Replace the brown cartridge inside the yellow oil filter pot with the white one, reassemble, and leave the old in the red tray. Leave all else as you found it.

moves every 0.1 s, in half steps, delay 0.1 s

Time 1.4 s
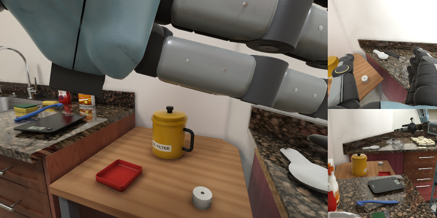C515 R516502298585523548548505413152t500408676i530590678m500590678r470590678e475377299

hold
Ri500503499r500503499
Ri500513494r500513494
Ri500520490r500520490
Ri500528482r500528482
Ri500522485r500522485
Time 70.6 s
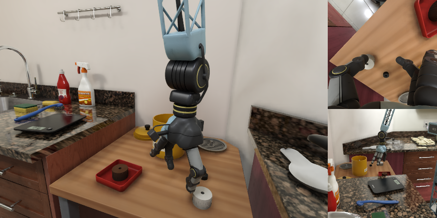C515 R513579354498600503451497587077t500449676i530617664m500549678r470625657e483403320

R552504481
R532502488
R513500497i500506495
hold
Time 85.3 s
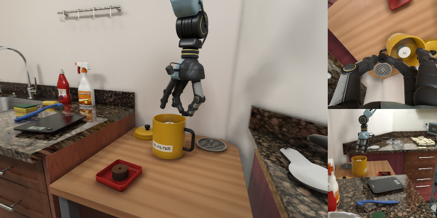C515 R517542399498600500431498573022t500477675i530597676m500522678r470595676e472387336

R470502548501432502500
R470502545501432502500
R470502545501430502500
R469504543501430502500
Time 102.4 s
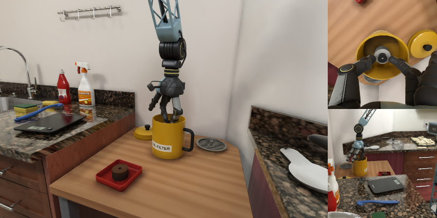C515 R504559418497600503436495577035t500470676i530625657m500528678r470624657e472401349

R500498500500406500500
R498500501500406500500
R498500501500406500500e526532466
R500500500500408500500
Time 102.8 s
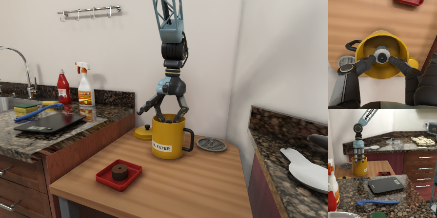C515 R504558418495600501403495524035t500470676i530625656m500528678r470624657e476405343

R500500500500408500500e519528473
R496502501500406500500e525542462
R497502500500402500500e538570437
R500500500500402500500e542590426
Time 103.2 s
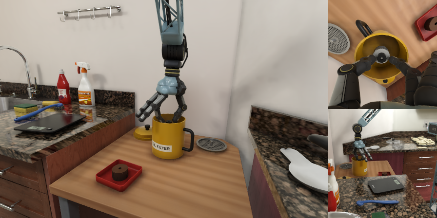C515 R503558418495600498412495453035t500470676i530625656m500528678r470625657e481412336

R502500499500406500500e536600432
R498500501499414498500e524592439
R498502501502448499500e512556465
R498500501502484499500
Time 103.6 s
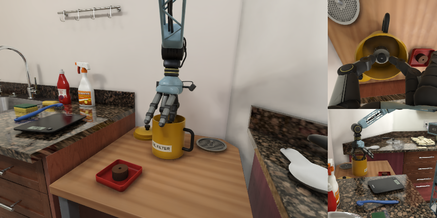C515 R503558418498600496460495408035t500470676i530625656m500528678r470625657e489432321

hold
hold
hold
hold
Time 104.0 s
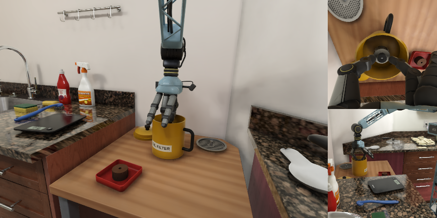C515 R503558418498600496462496408035t500470676i530625656m500528678r470625657e489434320

Rt500503500m500496500
R500498500t500504500m500495500
Rt500504500m500495500
Rt500504500m500495500
R500502500498508501500t500504500m500495500
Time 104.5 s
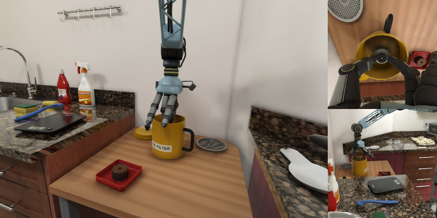C515 R504558418498600496462496408027t500473676i530625656m500523678r470625657e489434320

R500502500498518501500t500504500m500495500e500506497
R500502500500534500500t500502499i500499501m500495498
R499502498502554499500t500509497i500495505m500484494r500496503
R497502500500572500500t500516494i500493506m500474488r500493506e491456524
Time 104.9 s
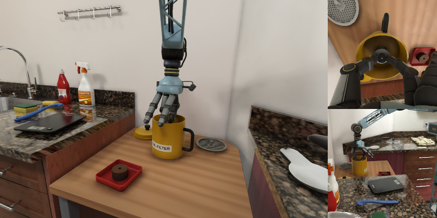C515 R504558418497600496449495414023t500475676i530625657m500521679r470625657e489434320

R500502500500584500500t500518493i500493506m500472487r500493506e480420550
R500502500500594500500t500519493i500492506m500473488r500492506e467402571
R500502500500598500500i500492506r500492506e455400582
R500502500500598500500i500492506r500492506e447412586
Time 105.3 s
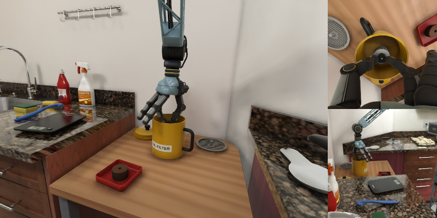C515 R503558418496600498408495460019t500476675i530617663m500519677r470617663e485419329

R502500499500596500500i500492505r500492505e457440567
R502502499500594500500i500492505r500492505
R502502499501592502500t500514495i500493504m500476490r500493504
R502504499500594500500t500510497i500494503m500481493r500494503
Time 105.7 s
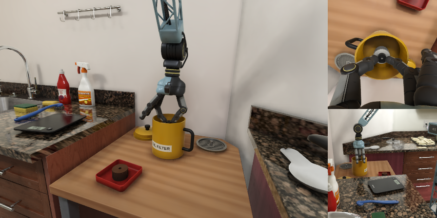C515 R503558418496600502406495533019t500477675i530607670m500519677r470607670e476405344

R500508497500596500500t500506498i500497501m500487495r500497501
R500514497500594500500t500505498i500501499m500488496r500501499
R500514497500580500500t500506498i500504497r500505497
R500512497498564501500t500507498i500505497m500485495r500505497
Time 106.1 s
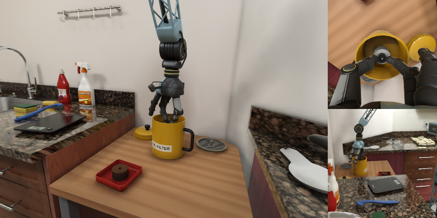C515 R503559418498600505451495587021t500477675i530602672m500521678r470602672e470400351

R500512497498556501500
R500512497500554500500t500508498m500483495
R500512497500554500500t500509497i500500501m500482494
R500512497498554501500t500510497i500499501m500481493r500499501
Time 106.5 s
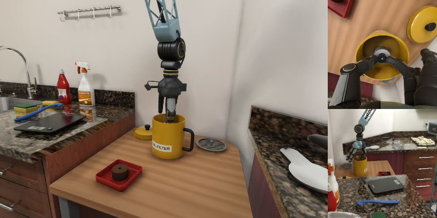C515 R504559418500600506501494600020t500477675i530607670m500520677r470607670e464396358

R500512497498554501500
R500512497498554501500t500511496i500497501m500479492r500497502
R499512498498554501500t500512496i500497502m500478492r500496502
R499512498500554500500
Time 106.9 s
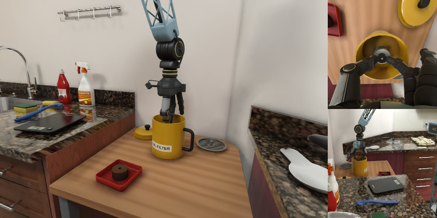C515 R504559418502600505542495591020t500477675i530605671m500520677r470605671e459395364

R500512497500554500500t500514495i500496502m500476491r500496502
R499512496498554501500
R497512497498554501500t500516495m500475490r500496502
R497514497498554501500t500517494i500497501m500474489r500496502
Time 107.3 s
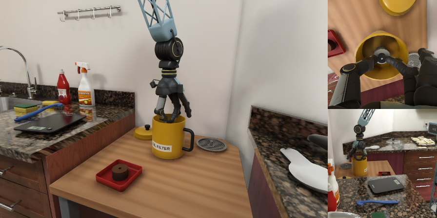C515 R504559418503600504572495569020t500476675i530601673m500519677r470602673e455394369

R497514497498554501500i500496502m500473489r500496502
R497514497498554501500e484510522
R497514497498554501500i500497502r500497502e486510520
R497514497498554501500e481512524
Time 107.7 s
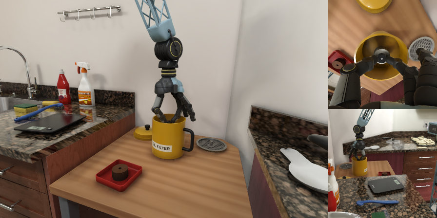C515 R504559418504600502594495534019t500476675i530597675m500519677r470598675e450395374

R497514497498554501500e478514527
R497514497498554501500e478514527
R497514497498554501500e478516527
R497514497498554501500e478516527
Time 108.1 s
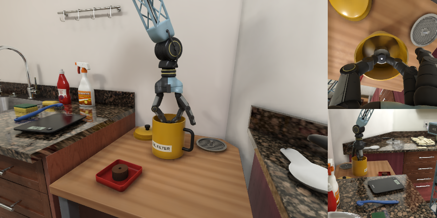C515 R504559418505600500600496492019t500476675i530596676m500519677r470596676e445396379

R496514498498554501500e478518527
R496514498498554501500e480518526
R496514498498554501500e477518525
R496514498498556501500e481522524
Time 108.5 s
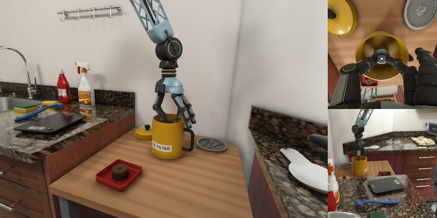C515 R504559418504600498588496452019t500476675i530596676m500519677r470596676e440398384

R497514500498556501500
R497514500498554501500
R497514500500554500500
R497514500500554500500
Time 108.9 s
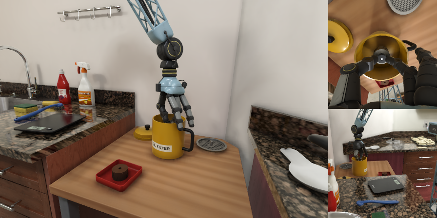C515 R504559418503600497560496420019t500476675i530596676m500519677r470596676e436400389

R497514500498554501500
R501502502500492500500
hold
R497504497
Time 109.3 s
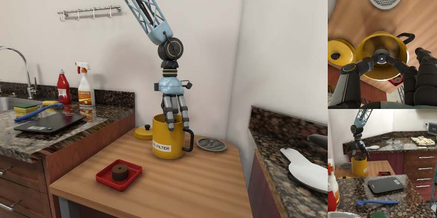C515 R505559418503600497544496410018t500476675i530596676m500518677r470596676e434401391

Rt500514495m500481492r500501499
Rt500510496i500503498m500487495r500504498
Rt500506498i500507496m500492497r500508496
R497512497498502501500t500504499i500512494m500495499r500511494
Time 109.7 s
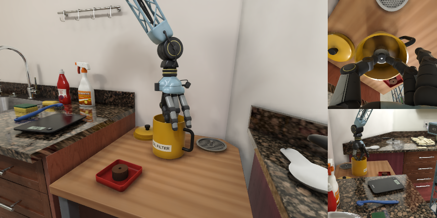C515 R505559418503600497545496411019t500476675i530596676m500518677r470596676e434401391

R499518498497508503500i500513493r500512493
R499516498498520504500t500505499i500511494r500510494
R497516497500530503500t500506499i500506496m500492498
R497516497498522501500m500489497
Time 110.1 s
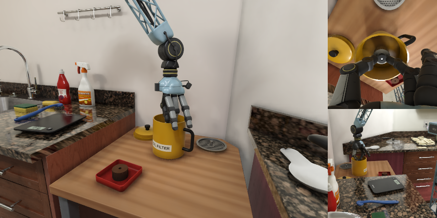C515 R505559418502600496537496407021t500476675i530610669m500520678r470609669e433403391

Rt500507498i500501499m500488496
R496516498498502501500i500499500m500487496r500499500
Rt500508498i500498501m500486496r500498501
R496514498t500509498i500497502m500485495r500497502
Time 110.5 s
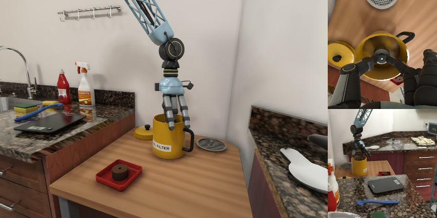C515 R505559418501600496528496404020t500476675i530612667m500520677r470612667e433403392

R496510498i500497502m500484494r500497502
R496506498t500510497i500496502m500483494r500497502
R496504498
Rt500512496i500497502m500481493r500497502
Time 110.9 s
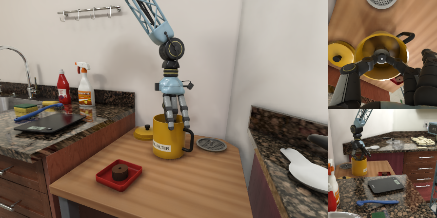C515 R505559418501600496528496404020t500476675i530608669m500519677r470608669e432403392

Rt500513496i500497502m500480493r500496502
hold
R500500500500500500500
Ri500498501r500498501
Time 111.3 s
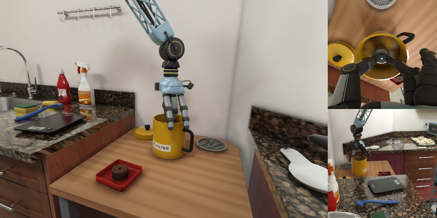C515 R505559418501600496528495404019t500476675i530605671m500519678r470604672e432403392

hold
Rt500509497m500486495r500500501
Rt500508498i500501500m500488496r500501499
R497504500t500503499i500501500m500495498r500501500
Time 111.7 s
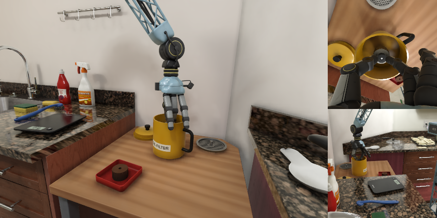C515 R505559418501600496528495404020t500476675i530603672m500519678r470604672e432403392

R496508498498498501500t500500499m500499500r500499500
Rt500499500i500499500m500501500
Rr500499500
R496506498500502500500t500499500m500501500
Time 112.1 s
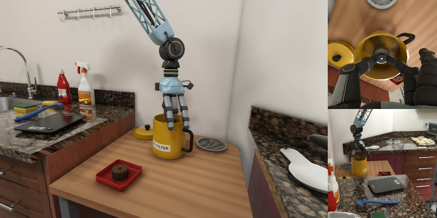C515 R505559418501600495529495404023t500475675i530604672m500520678r470603672e432403392

Rt500498500m500502500
R499496498t500493500i500505497m500507499r500505497
R499482498t500489501i500512492m500512500r500512492
R503456500t500490501i500516489m500509500r500517489
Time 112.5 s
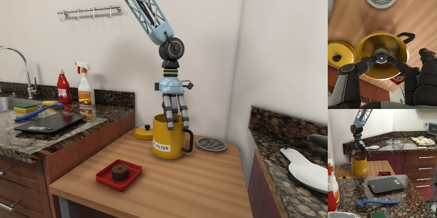C515 R505558418501600495528495404034t500470675i530608669m500527678r470607669e432402392

R507438502502500499500t500496500i500515490m500505500r500515489
R525448507502500493500t500501500i500510492r500510492
R546472516502498487500t500502500i500506496r500506495
R566500524505498482500
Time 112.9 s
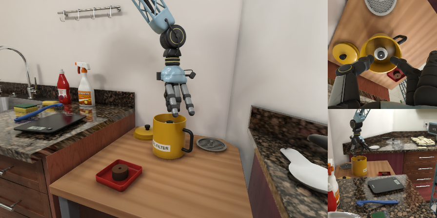C515 R508548419505600496528495404043t500466676i530622659m500531678r470621659e430396391

R583520528507498478500i500503497
R590536527507498475500
R589548529507498475500
R580562528507500475500
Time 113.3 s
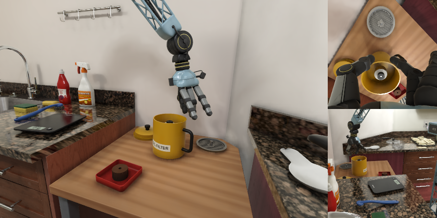C515 R529554426522598502529495404042t500467676i530624657m500531678r470624657e434408393

R575570525507500478500
R571576523507498478500
R569580522507498478500
R561578521506498479500
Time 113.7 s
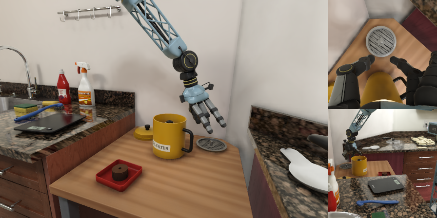C515 R543568431535594505529495404042t500467676i530625657m500531678r470624657e438424394

R552570521505498482500
R539552514507500486500
R524536506505500490500
R511518504
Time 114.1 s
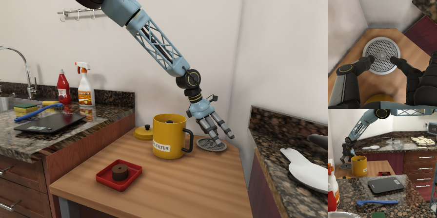C515 R554581435544589509529495404042t500467676i530625657m500531678r470624657e441444393

hold
R500500500
hold
Rt500501500
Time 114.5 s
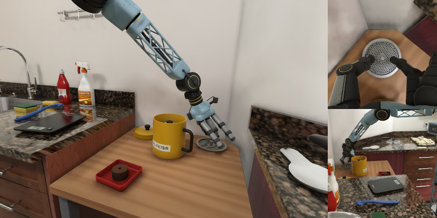C515 R555582435545589509529495404042t500467676i530625657m500531678r470624657e442447392

R500506500t500504500m500496500
R502516499t500505500
R502526496t500505500
R503532497t500505500m500496500
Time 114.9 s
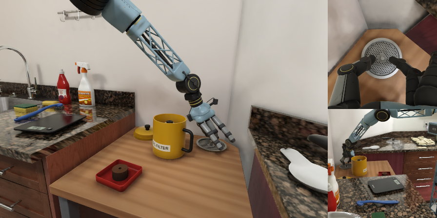C515 R555585435545589509529495404035t500470676i530625657m500528678r470624657e442449392

R502528499t500505500m500496500
R500522497t500505500
R500510500t500505500m500496500
Rt500505500m500496500
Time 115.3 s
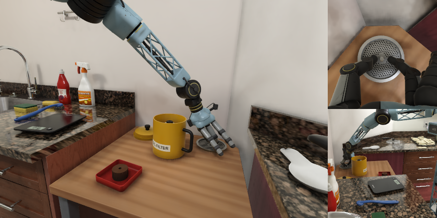C515 R555590435546589509529495404026t500475676i530625657m500525678r470624657e443455391

Rt500504500
Rt500504500m500496500
R500500500t500504500m500496500
Rt500504500
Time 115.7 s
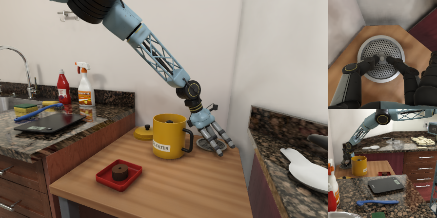C515 R555591435546589509529495404017t500480676i530625657m500520678r470624657e443455391

Rt500504500m500496500
Rt500504500m500496500
Rt500504500
Rt500502499i500499501m500497499
Rt500505497i500494505m500491496r500494505
Rt500508496i500493506m500486494r500493506
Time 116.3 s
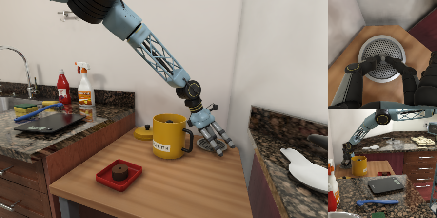C515 R555591435546589509529495404010t500484676i530624657m500517678r470624657e443455390

Ri500492506r500492506
Rt500509497i500492506m500487495r500492506
Ri500492506r500492506
R500490500i500492505r500492505
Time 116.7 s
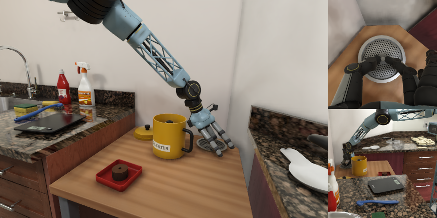C515 R555591435546589509529495404008t500485675i530615665m500516677r470615665e443455390

R500478500t500508497i500492505r500492505
R498456501i500492505r500492505
R497434500i500492505r500492505
R492414497500498500500i500492505r500492505
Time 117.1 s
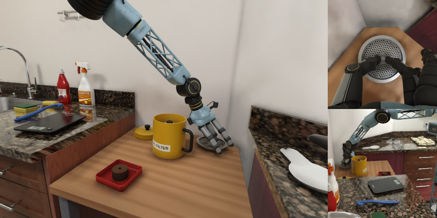C515 R555586435546588509529495404008t500485675i530607670m500516677r470606670e443450391

R483406493500494500500i500492504r500492504
R475402490498492501500
R467404486498490501500
R461408486498488501500i500497501r500497501
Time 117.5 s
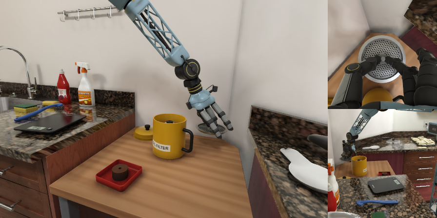C515 R551564433545588512534495406008t500485675i530597675m500516677r470597675e440421392

R456412483498486501500
R445422479500482503500
R431436476500478503500
R418460470498474501500
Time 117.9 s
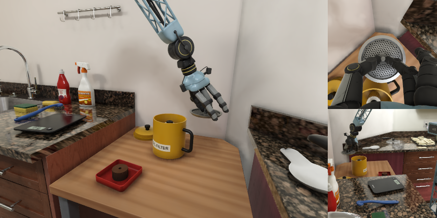C515 R542548430544588516543495410008t500485675i530595676m500516677r470595676e440401386

R410484467498472501500
R416504470498474501500
R428516475501476502500
R449522484501482502500
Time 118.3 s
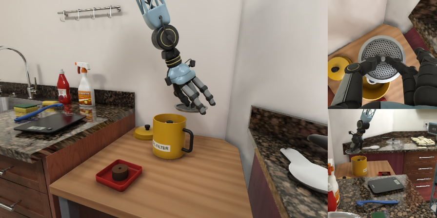C515 R523542424540588524560494420008t500485675i530594676m500516677r470594676e444383373

R472520490501490502500
R488514495
hold
hold
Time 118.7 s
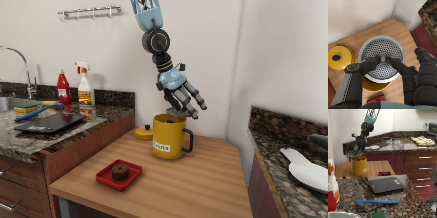C515 R515547421538588528567495426008t500485675i530594676m500516677r470594676e450382366

hold
hold
hold
R490500498
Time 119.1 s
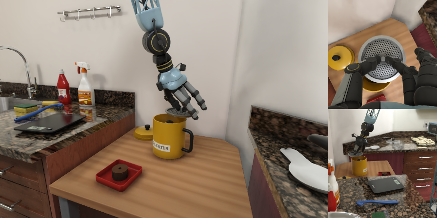C515 R516547421537588528567495426008t500485675i530594676m500516677r470594676e450382366

R478500493
R461502489
R447504485
R451512487
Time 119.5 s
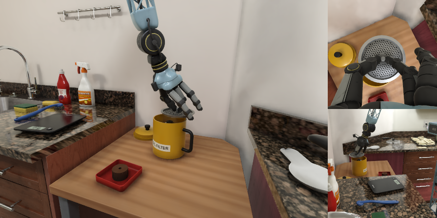C515 R509547420537588528567495426008t500485675i530594676m500516677r470594676e450381365

R464518489e494504511
R480522496e498512513
R493524498e505518509
R499520498e508518503
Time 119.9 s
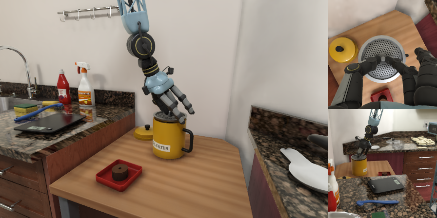C515 R503551418537588528567495426008t500485675i530594676m500516677r470594676e448381367

R500514500e507514502
R500508500e504508502
Re503502500
hold
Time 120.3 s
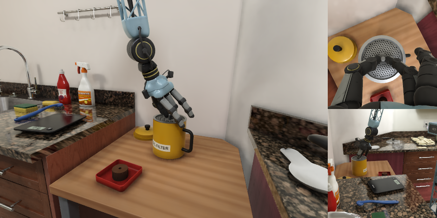C515 R503554418537588528567495426008t500485675i530594676m500516677r470594676e450384367

hold
Rt500506498m500490497
Rt500502499m500497499
Rt500499500m500501500
hold
Rt500499500
Rt500499500m500501500
Rt500497500m500503500
